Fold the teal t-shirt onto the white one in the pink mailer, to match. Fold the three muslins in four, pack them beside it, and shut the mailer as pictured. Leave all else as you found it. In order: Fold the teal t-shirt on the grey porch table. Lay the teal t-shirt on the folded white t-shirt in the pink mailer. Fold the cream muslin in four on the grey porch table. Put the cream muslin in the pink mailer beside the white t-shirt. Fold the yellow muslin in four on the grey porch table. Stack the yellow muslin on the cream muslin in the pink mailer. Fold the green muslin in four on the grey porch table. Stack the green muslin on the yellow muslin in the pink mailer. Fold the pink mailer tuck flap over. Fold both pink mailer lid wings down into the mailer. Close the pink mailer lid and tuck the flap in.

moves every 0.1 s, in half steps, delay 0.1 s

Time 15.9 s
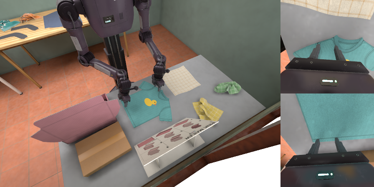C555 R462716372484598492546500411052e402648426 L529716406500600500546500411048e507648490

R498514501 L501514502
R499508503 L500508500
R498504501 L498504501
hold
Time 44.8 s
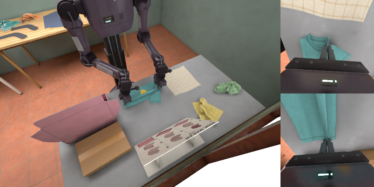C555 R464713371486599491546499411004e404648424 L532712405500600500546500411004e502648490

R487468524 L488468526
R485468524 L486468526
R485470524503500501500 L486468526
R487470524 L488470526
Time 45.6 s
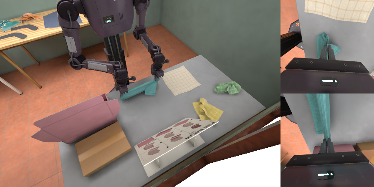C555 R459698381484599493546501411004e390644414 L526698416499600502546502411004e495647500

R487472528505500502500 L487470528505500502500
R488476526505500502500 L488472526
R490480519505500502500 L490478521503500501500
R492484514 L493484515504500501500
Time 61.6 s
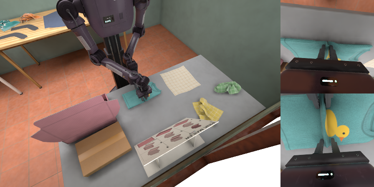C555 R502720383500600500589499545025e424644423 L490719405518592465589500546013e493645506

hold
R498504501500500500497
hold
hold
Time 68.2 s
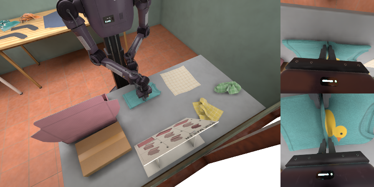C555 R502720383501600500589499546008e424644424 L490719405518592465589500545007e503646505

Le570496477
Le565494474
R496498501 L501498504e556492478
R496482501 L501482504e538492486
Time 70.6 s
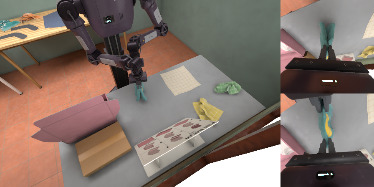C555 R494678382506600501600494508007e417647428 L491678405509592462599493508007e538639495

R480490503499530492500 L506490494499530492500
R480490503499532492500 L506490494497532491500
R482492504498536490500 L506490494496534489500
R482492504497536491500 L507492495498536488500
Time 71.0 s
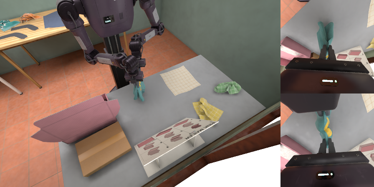C555 R490676382512599498598488483007e412648430 L493676403505591459598487484007e531641502

R481492505496536489500 L508492493498536490500
R481494505498536488500 L508494493498536490500
R481494505498536488500 L508494493498536488500
R481494507498534488500 L508494493498536488500
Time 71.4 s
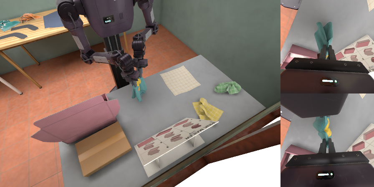C555 R486675383519598492588479458007e404648433 L495674402501591458588479458007e520643508

R483494506498534488500 L508494493496534489500
R482494504498534490500 L508494493496534489500
R483494506498532490500 L506494494498532490500
R485496505498530490500 L506496494498530490500
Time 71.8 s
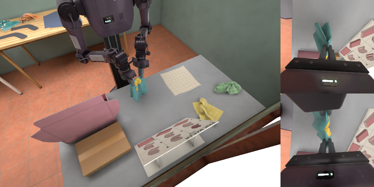C555 R482674384524596485572472437007e396648434 L497673400497590456572471437007e507644512

R484496504497528491500 L506496494497528491500
R487498505497526491500 L507496495497526492500
R487498505499524492500 L507498495499524492500
R489498504499520492500 L505498496499520492500
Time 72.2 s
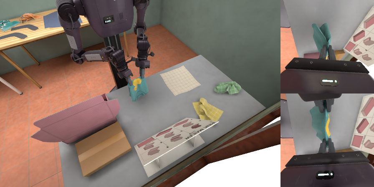C555 R479673385527594477555466424007e388647432 L499672398494589455555466424007e495644511

R491498503498516494500 L505498496498518494500
R493498505499514496500 L503498497499514496500
R494498502499512496500 L502498499499510496500
L502498499
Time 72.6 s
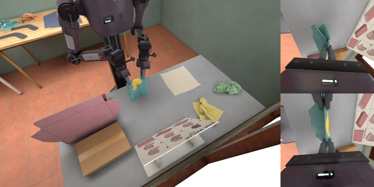C555 R477673385528592473544463418007e383645429 L500672397492589456544463418007e489644508

hold
hold
hold
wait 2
R499492503e499492503 L501492502e496492499
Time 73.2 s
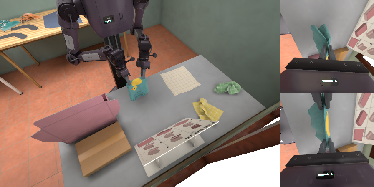C555 R477673385528592473542463418007e382645428 L500672397492589455543463418007e488644508

R499476503e499476503 L501476502e496476499
R498460501e500462500 L499460503e498462501
R499450503e501458496 L499452503e502458499
R499448503e501458491 L499450503e501460497
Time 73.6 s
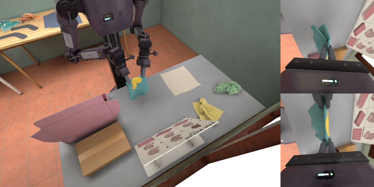C555 R477668385528592473542463418007e382640428 L500667397492589455543463418007e487639507

R501454502e500460494 L498454501e499460498
R501460502e501460502 L500460500e500460500
R498466501e500460506 L499466503e499458503
R499476503e500464513 L499476503e499462504
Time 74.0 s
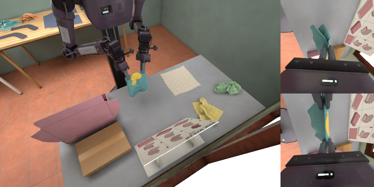C555 R477657385528592473542463418007e382631427 L500656397492589455543463418007e488630507

Re502482510 Le499480503
hold
hold
hold
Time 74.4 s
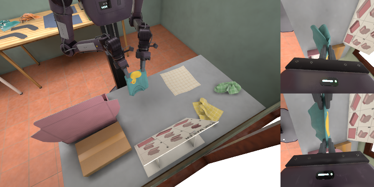C555 R477655385528592473542463418007e382627428 L500654397492589455543463418007e488625508

hold
hold
hold
hold
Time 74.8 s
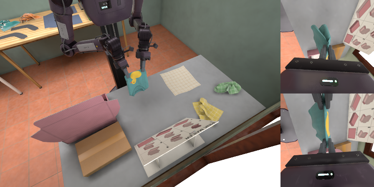C555 R477655385528592473542463418007e382627428 L500654397492589455543463418007e487625507

hold
hold
hold
hold
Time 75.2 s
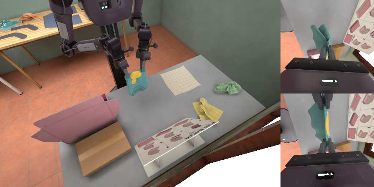C555 R477655385528592473542463418007e382627428 L500654397492589455543463418007e488625507

hold
B500498500
B500492500
R498498501 B500483500
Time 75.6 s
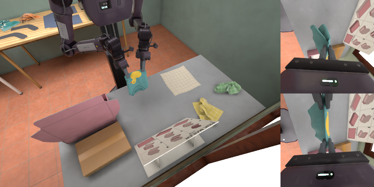C555 R477655385528592473542463418007e382627428 L500654397492589455543463418007e487625507

B500473500
B500465500
B500457500
B501451500
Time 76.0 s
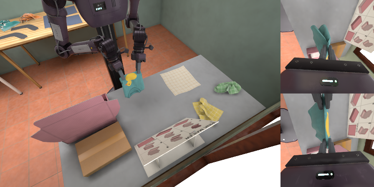C555 R468654380528592473543463418007e372627423 L490654392492589455543463418007e478626502

B501446500
B500443500
B500441499
B501441499
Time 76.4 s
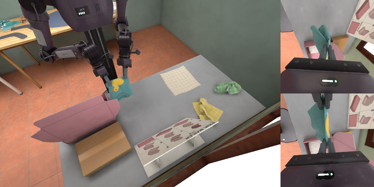C555 R447654369528592473542463418007e351627412 L469654381492589455543463418007e457625492

B501442500
B500445500
B500449500
B500454500
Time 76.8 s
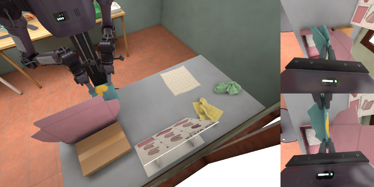C555 R423654357528592473542463417007e328627400 L446654369492589455542463417007e434626480

B500461500
B500468500
B501477500
B500486500
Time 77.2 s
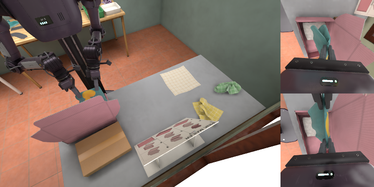C555 R407654349528592473542463417007e312627392 L429654361492589456542463417007e418626471

hold
hold
hold
hold
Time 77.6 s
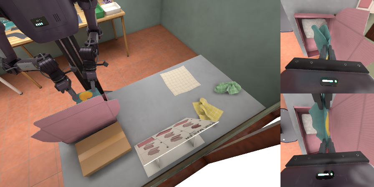C555 R404654347528592473542463417007e309627390 L427654359492589455542463418007e415625470

hold
hold
hold
hold
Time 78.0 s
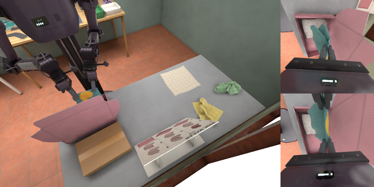C555 R404654347528592473542463417007e309627390 L427654359492589455542463417007e415626470

hold
hold
hold
hold
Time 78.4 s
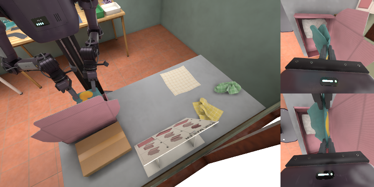C555 R404654348528592473542463417007e309627390 L427654359492589455542463418007e415626470

hold
hold
hold
hold
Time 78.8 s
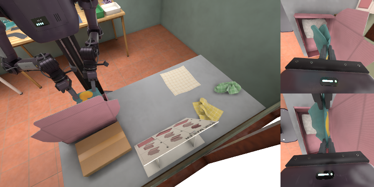C555 R404654348528592473542463417007e309627390 L427654359492589455542463418007e415626470

hold
hold
hold
hold
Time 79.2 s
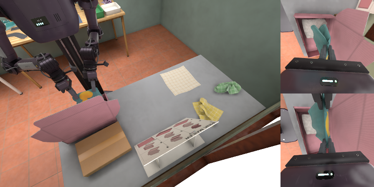C555 R404654347528592473542463417007e309627390 L427654359492589455542463418007e415626470

R505504490495500498500 L505504490494500496500
R511508477489500493500 L511508477489500493500
R515512471485500493500 L515514471485500493500
R516516467482500492500 L517516466482500492500
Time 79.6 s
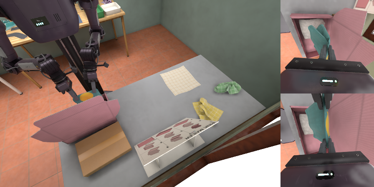C555 R405655345530590469542458419007e309627392 L428655357494587452541458419007e419626470

R517520464482500492500 L517518464484500491500
R517522466484500491500 L515520465484500491500
R516522467486500490500 L516524469485500493500
R512524470486500492500 L515526471486500492500
